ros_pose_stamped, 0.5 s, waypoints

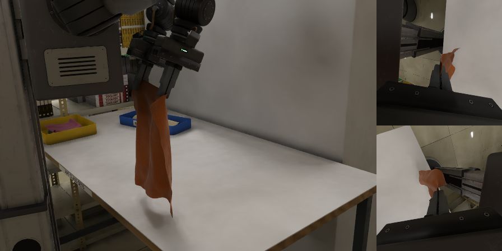R 236 -99 337, -42 -3 -91, -90 -14 42, 2. L 206 67 324, -42 -8 -90, 90 12 -43, 2. Base. Camera 22 -938 514, 29 91 -29, 95 -32 -4
right_pose: {position: {x: 0.2357, y: -0.0987, z: 0.3367}, orientation: {x: 0.740, y: -0.638, z: -0.153, w: 0.152}}
right_gripper: {position: 0.0019}
left_pose: {position: {x: 0.2059, y: 0.0668, z: 0.3243}, orientation: {x: -0.641, y: -0.736, z: 0.173, w: 0.133}}
left_gripper: {position: 0.0020}
base: {forward: 0.0000, left: 0.0000, turn_left: 0.000}

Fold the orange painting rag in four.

right_pose: {position: {x: 0.2605, y: -0.0950, z: 0.3183}, orientation: {x: 0.739, y: -0.638, z: -0.153, w: 0.153}}
right_gripper: {position: 0.0000}
left_pose: {position: {x: 0.2304, y: 0.0711, z: 0.3056}, orientation: {x: -0.641, y: -0.736, z: 0.174, w: 0.133}}
left_gripper: {position: 0.0000}
